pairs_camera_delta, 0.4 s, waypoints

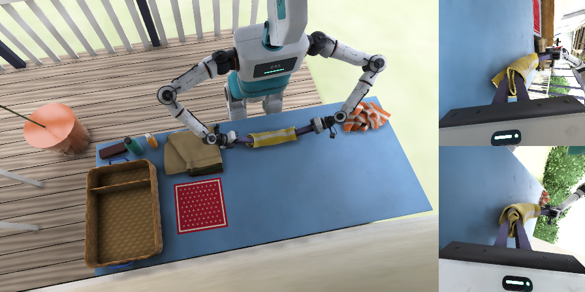R 175 -25 1362, 88 4 48, 45 -41 -79, 17. L 411 -63 1371, -85 32 42, -50 -25 -83, 17. Base. Camera 1296, -3 -37 -93

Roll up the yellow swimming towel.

R: position x=-2 y=-4 z=+6 rotation rx=-0.2 ry=-1.1 rz=+0.1 grip=-1 | L: position x=+0 y=-4 z=+5 rotation rx=+0.3 ry=+1.1 rz=-0.6 grip=-2 | base forward=+0 left=+0 turn_left=+0.0
